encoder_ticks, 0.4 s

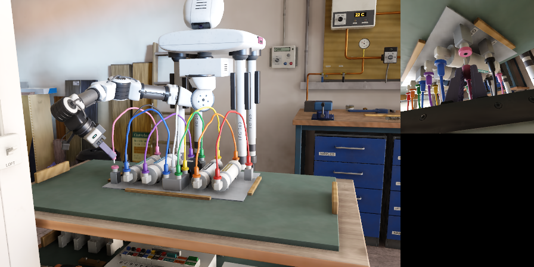R joints 59 101 -104 69 -45 109 51, 700 -179 127, -50 41 -76, -64 -77 1, 13. Torso joints 669. Base. Camera 1785 527 429, -93 -32 -18, -32 95 -2
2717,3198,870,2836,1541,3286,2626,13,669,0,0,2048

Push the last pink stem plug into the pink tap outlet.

2721,3195,869,2836,1548,3287,2634,0,669,0,0,2048
